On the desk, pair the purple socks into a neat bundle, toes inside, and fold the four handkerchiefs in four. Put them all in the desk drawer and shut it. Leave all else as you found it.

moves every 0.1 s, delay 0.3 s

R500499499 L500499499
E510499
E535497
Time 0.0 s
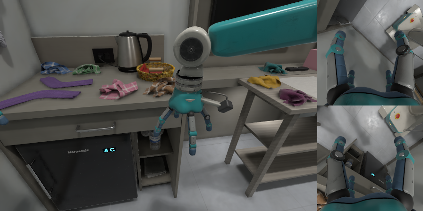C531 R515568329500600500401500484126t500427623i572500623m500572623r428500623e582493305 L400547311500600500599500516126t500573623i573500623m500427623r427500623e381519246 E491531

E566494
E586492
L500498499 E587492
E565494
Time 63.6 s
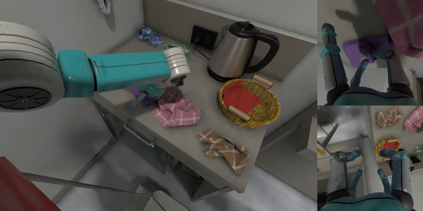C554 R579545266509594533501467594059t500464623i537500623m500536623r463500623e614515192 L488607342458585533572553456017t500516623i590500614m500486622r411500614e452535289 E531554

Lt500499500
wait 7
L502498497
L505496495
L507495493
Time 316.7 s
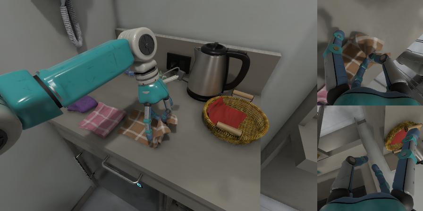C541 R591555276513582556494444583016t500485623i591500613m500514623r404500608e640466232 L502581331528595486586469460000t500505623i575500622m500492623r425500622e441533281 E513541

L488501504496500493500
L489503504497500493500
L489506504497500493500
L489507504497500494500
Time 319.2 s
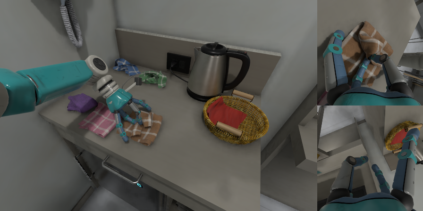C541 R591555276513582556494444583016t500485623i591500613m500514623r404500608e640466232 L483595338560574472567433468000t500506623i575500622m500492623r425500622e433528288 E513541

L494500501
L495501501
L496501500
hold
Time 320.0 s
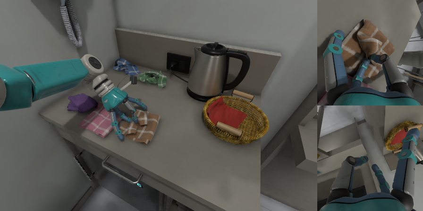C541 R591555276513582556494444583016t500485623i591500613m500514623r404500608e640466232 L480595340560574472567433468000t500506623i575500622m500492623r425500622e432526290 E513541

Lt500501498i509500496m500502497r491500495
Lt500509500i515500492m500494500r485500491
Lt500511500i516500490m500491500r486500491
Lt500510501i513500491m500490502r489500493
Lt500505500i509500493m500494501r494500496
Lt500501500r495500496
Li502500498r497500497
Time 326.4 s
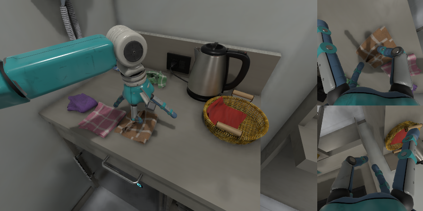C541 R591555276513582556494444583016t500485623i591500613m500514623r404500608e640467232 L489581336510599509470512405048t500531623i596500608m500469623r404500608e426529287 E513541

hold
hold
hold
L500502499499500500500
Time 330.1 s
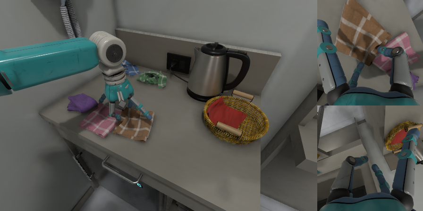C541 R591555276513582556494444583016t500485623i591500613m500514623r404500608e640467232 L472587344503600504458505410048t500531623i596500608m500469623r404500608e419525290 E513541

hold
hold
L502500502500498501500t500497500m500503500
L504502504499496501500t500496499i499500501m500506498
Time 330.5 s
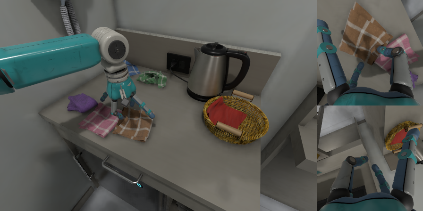C541 R591555276513582556494444583016t500485623i591500613m500514623r404500608e640467232 L474585343503600504457505410048t500531623i596500608m500469623r404500608e420525290 E513541

L505504505499495501500t500497500i500500501m500503500
L505505506498493501500t500497499m500505499
L506506505498492501500t500501501m500499501
L506508503498492501500t500500501
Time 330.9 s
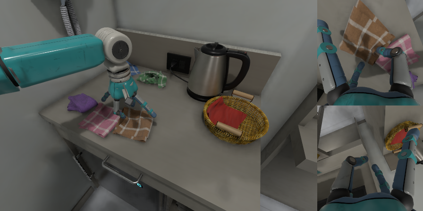C541 R591555276513582556494444583016t500485623i591500613m500514623r404500608e640467232 L475586344502600503461504408042t500528623i596500608m500473623r404500608e422525291 E513541

L504509501499494501500i501500499
L502509500500497500500m500499500
L501509499500499500500i502500498
L501509498
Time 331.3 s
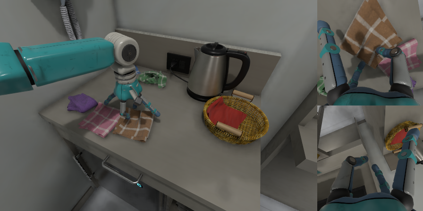C541 R591555276513582556494444583016t500485623i591500613m500514623r404500608e640467232 L478589346500600500472500404041t500528623i595500610m500473623r404500608e429524293 E513541

L502507498
L501505499
L500502500
hold
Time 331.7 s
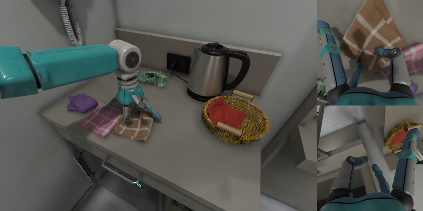C541 R591555276513582556494444583016t500485623i591500613m500514623r404500608e640467232 L478593346500600500474500404041t500527624i595500610m500473623r404500608e432524292 E513541

L500499499
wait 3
L500499499
L500500499
hold
L499500500
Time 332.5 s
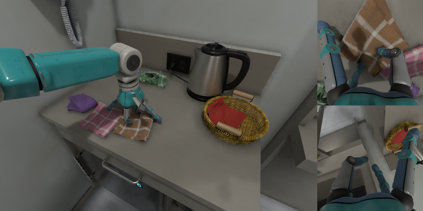C541 R591555276513582556494444583016t500485623i591500613m500514623r404500608e640467232 L479595346500600500474500404041t500527624i595500610m500473623r404500608e433524292 E513541

hold
L500499499
hold
hold
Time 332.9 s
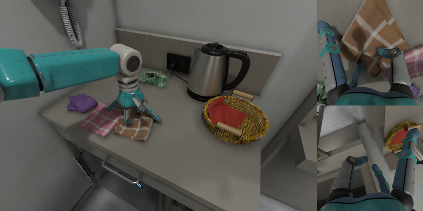C541 R591555276513582556494444583016t500485623i591500613m500514623r404500608e640467232 L478596346500600500474500404041t500527624i595500610m500473623r404500608e433524292 E513541

hold
L501499498
L504500496
L507500493
L510500491500501499500
L512500489500502499500
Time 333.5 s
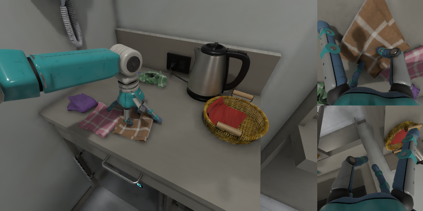C541 R591555276513582556494444583016t500485623i591500613m500514623r404500608e640467232 L479596346500600500474500404041t500527624i595500610m500473623r404500608e433524292 E513541

L513500487
L513500486500501500500t500501499
L513500486499502499500
L513500486499502499500
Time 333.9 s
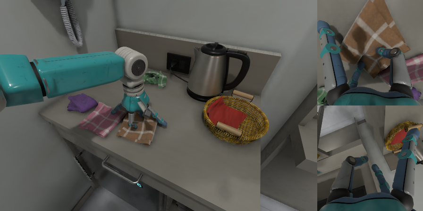C541 R591555276513582556494444583016t500485623i591500613m500514623r404500608e640467232 L483597342501600500472500404041t500527623i595500610m500473623r404500608e434526290 E513541

L513500486500502499500
L513499486t500501501
L513499486500501500500t500499500i501500499m500503499
L513499486500502500500t500495499i499500500m500509498r501500501
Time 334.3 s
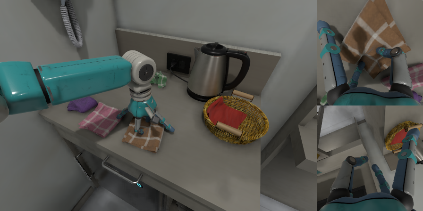C541 R591555276513582556494444583016t500485623i591500613m500514623r404500608e640467232 L489597336502600499470500405041t500527622i595500610m500473623r404500608e436528288 E513541

L513499486499502499500t500493498i496500503m500511497r504500503
L513499487499502499500i495500504m500508498r505500504
L513499486t500498500i497500503m500503500r505500504
L513500486500501499500m500499501
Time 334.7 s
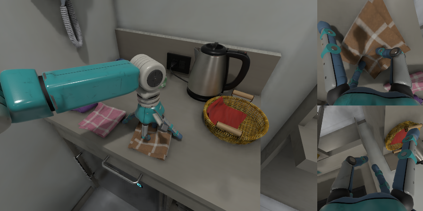C541 R591555276513582556494444583016t500485623i591500613m500514623r404500608e640467232 L495597330502600499467500406034t500525622i593500612m500477622r404500609e438530286 E513541

L513500486500502499500i502500498r503500502
L513500486t500501501i503500498m500498501r502500502
L512501486500501499500i502500498m500498501r501500501
L512500485500502499500
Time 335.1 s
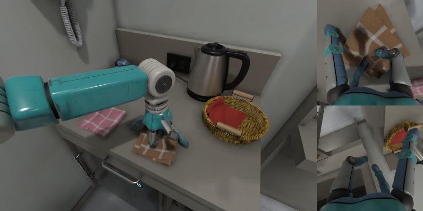C541 R591555276513582556494444583016t500485623i591500613m500514623r404500608e640467232 L500597325503600499465500406025t500521621i588500616m500482621r409500612e440531283 E513541

L512500485i502500498m500498501r498500499
L512500485499501499500t500502501m500498501r497500498
L511499485499502499500i503500498
L511499485500502499500r498500498
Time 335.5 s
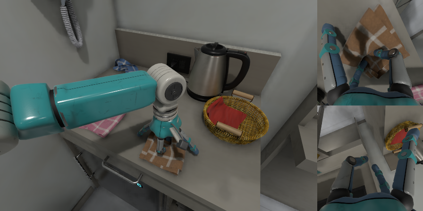C541 R591555276513582556494444583016t500485623i591500613m500514623r404500608e640467232 L507597318504600498462500407026t500520621i589500614m500481621r411500614e443532281 E513541

L512499485500501499500t500502501i502500499m500498501
L512499485500501499500i501500499
L512499485500502499500r499500499
L512499485499502499500i501500499r499500499
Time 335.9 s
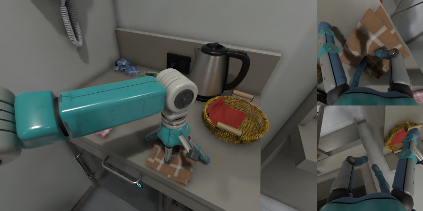C541 R591555276513582556494444583016t500485623i591500613m500514623r404500608e640467232 L512597311506600498460500408027t500521622i593500611m500481622r408500612e445533279 E513541

L512499486
L513499486500501499500
L513499486500502499500r499500500
L513499486500502499500
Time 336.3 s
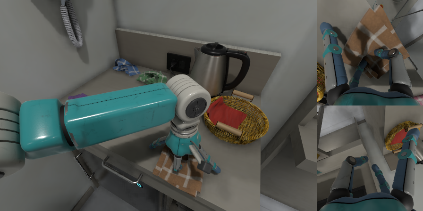C541 R591555276513582556494444583016t500485623i591500613m500514623r404500608e640467232 L517597305507600497458500409028t500521622i592500612m500480622r407500610e448534276 E513541

L513499487
L513498487500501499500
L514498487r500500499
L514499487499501500500e510496499
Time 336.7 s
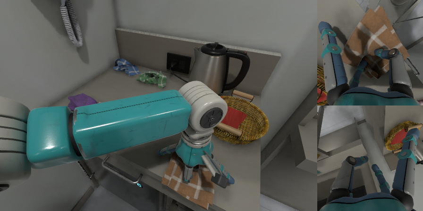C541 R591555276513582556494444583016t500485623i591500613m500514623r404500608e640467232 L523597299508600497456500410028t500522622i593500612m500480622r405500610e452535274 E513541

L514499487e510493505
L514500488500501499500e509492507
L514500488500501499500e509491508
L513500488e511490508
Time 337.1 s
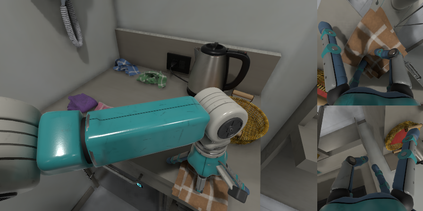C541 R591555276513582556494444583016t500485623i591500613m500514623r404500608e640467232 L529597293508600495455500411029t500522623i593500611m500479623r407500612e456534272 E513541

L500499500e500500500
hold
L496499502
hold
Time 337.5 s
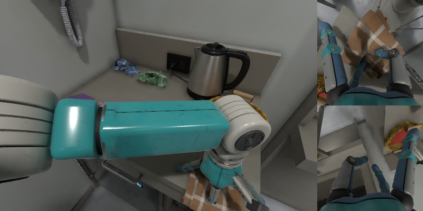C541 R591555276513582556494444583016t500485623i591500613m500514623r404500608e640466232 L535597289509600496454500411029t500522622i593500611m500480622r408500613e461530275 E513541

hold
Li503500497
Lt500502500m500498500
Lt500505501m500494501
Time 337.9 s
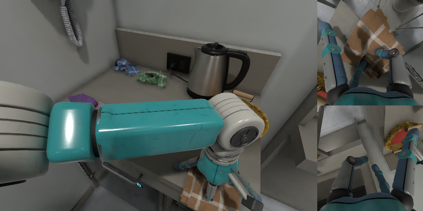C541 R591555276513582556494444583016t500485623i591500613m500514623r404500608e640466232 L533597290509599495454500411029t500522623i593500611m500479622r408500613e459531274 E513541

Lt500508501m500490501
Lt500508501m500490501
Lt500508500m500491500
Lt500506500m500493500
Lt500505500m500494500
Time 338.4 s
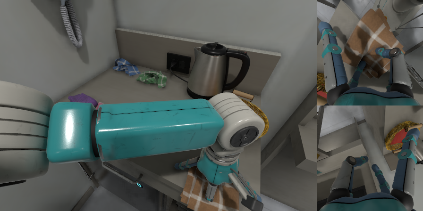C541 R591555276513582556494444583016t500485623i591500613m500514623r404500608e640466232 L533597290509599495454500411039t500527623i593500612m500474623r408500613e459531274 E513541

hold
Lt500501500m500499500r495500496
Lt500495499i502500498m500507499r497500497
Lt500491498i499500501m500513497r501500500
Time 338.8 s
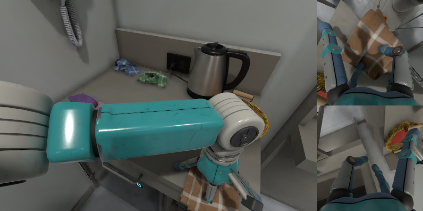C541 R591555276513582556494444583016t500485623i591500613m500514623r404500608e640466232 L533597290509599495454500411052t500533623i593500612m500468623r408500613e459531274 E513541

Lt500491498i496500503r504500503
Li495500504r505500504
Lt500498500m500503500
Lm500500501
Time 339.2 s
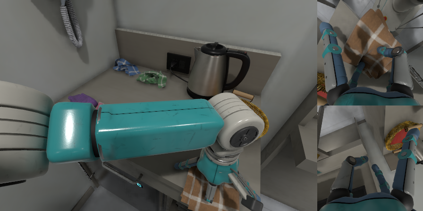C541 R591555276513582556494444583016t500485623i591500613m500514623r404500608e640466232 L533597290509599495454500411044t500530622i592500612m500472622r408500612e459531274 E513541

Lt500501501i501500499m500498502r498500498
Li503500498m500497502r497500497
Lt500501501i504500497r496500497
Li505500496r494500496
L500493500r494500495
L499486501i503500497
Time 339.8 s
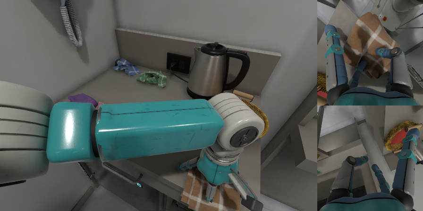C541 R591555276513582556494444583016t500485623i591500613m500514623r404500608e640466232 L533597290509599495454500411034t500525622i587500616m500478622r413500616e459531274 E513541

L497481502t500502501i504500497m500495501r494500495
L495478504t500506501m500492501
L493480507501499499500i503500497
L490484509502499498500i503500497
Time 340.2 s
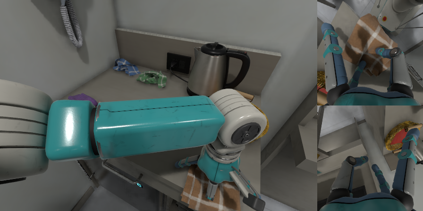C541 R591555276513582556494444583016t500485623i591500613m500514623r404500608e640466232 L533594290509599495454500411036t500526622i590500614m500476622r408500612e459531275 E513541

L486488513503498497500i503500497
L482489516503498496500i502500498
L479491519503498496500
L477492522503498497500
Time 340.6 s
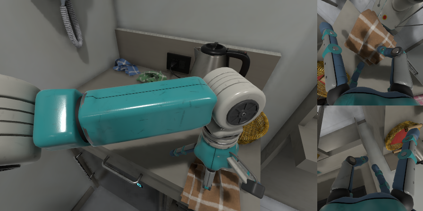C541 R591555276513582556494444583016t500485623i591500613m500514623r404500608e640466232 L530586293511599497455502411048t500531623i592500613m500469623r403500608e454531278 E513541

L475492523503498497500
L474493524503499497500i504500497
L474494525503498496500
L475493524503498496500
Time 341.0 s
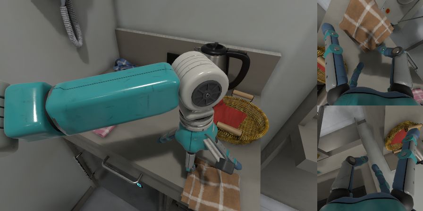C541 R591555276513582556494444583016t500485623i591500613m500514623r404500608e640466232 L522582302516599502458509410049t500532623i590500614m500469623r403500608e443532281 E513541

L476493523503498497500i503500497
L477493523504498497500i503500497
L479492522506498498500i503500497
L480491522508498498500e480494504
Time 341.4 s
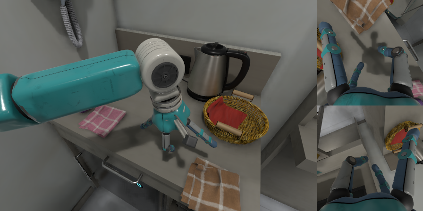C541 R591555276513582556494444583016t500485623i591500613m500514623r404500608e640466232 L510580313522597507461515409049t500532623i593500611m500469623r403500608e431532283 E513541

L480492522508498498500
L480492522508497499500
L480492522508497499500
L481492522509497498500
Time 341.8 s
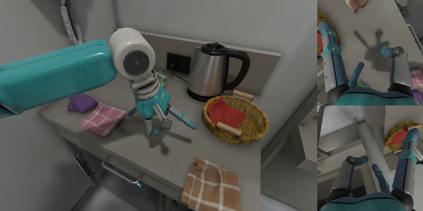C541 R591555276513582556494444583016t500485623i591500613m500514623r404500608e640466232 L501577324525595516465525410049t500532623i593500611m500469623r403500608e422530285 E513541

L481492522509497498500
L481492523508497499500
L482492523508498499500
L482493523508498498500
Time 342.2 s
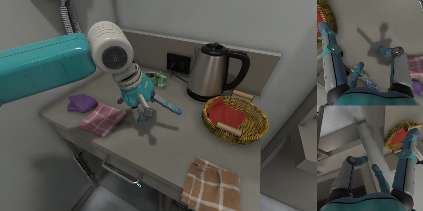C541 R591555276513582556494444583016t500485623i591500613m500514623r404500608e640467232 L492574334526592529469537412049t500532623i593500611m500469623r403500608e414529285 E513541

L483493521508497498500
L484493519508497499500
L487494516506498499500
L491496513504499499500
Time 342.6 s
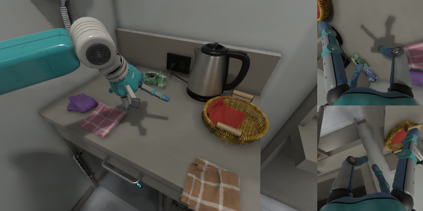C541 R591555276513582556494444583016t500485623i591500613m500514623r404500608e640467232 L485571344527588540473547416049t500532623i593500611m500469623r403500608e408527285 E513541

L495497507
L498498502501500500500
L500498500501500500500
hold
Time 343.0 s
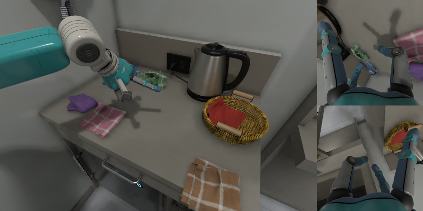C541 R591555276513582556494444583016t500485623i591500613m500514623r404500608e640467232 L479569353527582550477556420049t500532623i593500611m500469623r403500608e405526284 E513541

hold
R499499500 L499499498
Re492487519 B500500498
R499499501e494489516 L498498499 B500500496
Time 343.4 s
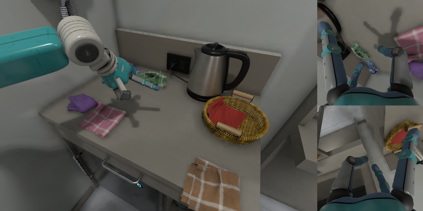C541 R591555276513582556494444583016t500485623i591500613m500514623r404500608e640467232 L478568354527582551477557421049t500532623i593500611m500469623r403500608e404526284 E513541

Re501501499 L497499500500499500500 B500500493
R500499500500499500500 L498498499 B500500491
R499498499e502505495 L497498497 B500500490
R497498502500499500500e502504497 L494498498500499500500 B500499488
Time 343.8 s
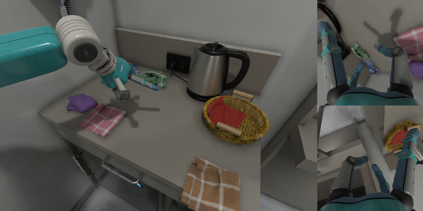C541 R591555276513582556494444583016t500485623i591500613m500514623r404500608e638463236 L478568354527582551477557421049t500532623i593500611m500469623r403500608e404526284 E513541

R497499505500499500500e500504500 L492499498500498500500 B500499487
R496499506500498500500 L491499497500498500500 B500498486
R495498506500497500500 L490498497500498500500 B500498485
R495498507500497500500 L488498497500497500500 B500497484
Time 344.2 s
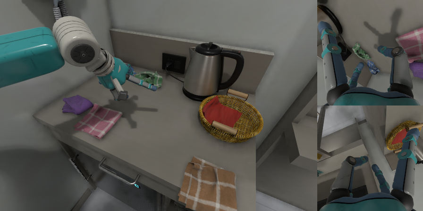C541 R590555277512582556493445583016t500485623i591500613m500514623r404500608e639466234 L476568353526582551478557421049t500532623i593500611m500469623r403500608e403526283 E513541

R495499508500497500500 L487499496500497500500 B500496483
R494499509501497500500 L487499496500497500500 B500496481
R493499509501497500500 L486499496500497500500 B500495480
R492499509500497500500 L484499495500496500500 B500494480
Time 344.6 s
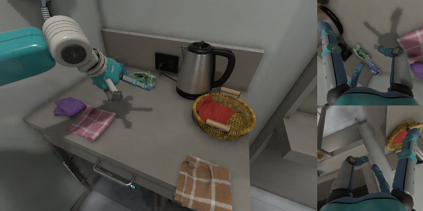C541 R589557281510582556489445583016t500485623i591500613m500514623r404500608e639468237 L472571353524582552481557420049t500532623i593500611m500469623r403500608e400529282 E513541

R492498510500496500500 L483498495500496500500e487497493 B500493479
R492498511500496500500 L482498494500496500500 B499493478
R491499511500496500500 L482499493500496500500 B499492478
R489499511500495500500 L482499492500496500500 B499491477
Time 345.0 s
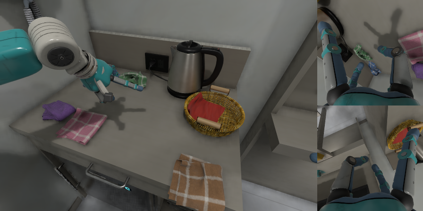C541 R585557286507582557486444582016t500485623i591500613m500514623r404500608e638469241 L465571352522582553486557419049t500532623i593500611m500469623r403500608e396529279 E513541

R490498511500495500500 L482498492500496500500 B499490477
R490498511500496500500 L481499492500495500500 B499489476
R490499511500496500500 L480499492500495500500 B499488475
R489499512500495500500 L480499491500496500500 B499487476
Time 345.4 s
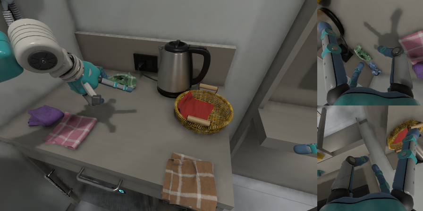C542 R579559289503582557480444581016t500485623i591500613m500514623r404500608e633470243 L455572347518582554491557418049t500532623i593500611m500469623r403500608e388529273 E513541

R488499512500495500500 L480498491500495500500 B500487475
R487499511500495500500 L481498490500495500500 B500486475
R488499512500495500500 L480499490500495500500 B499485478
R486498512500495500500 L479499489500495500500 B499484476
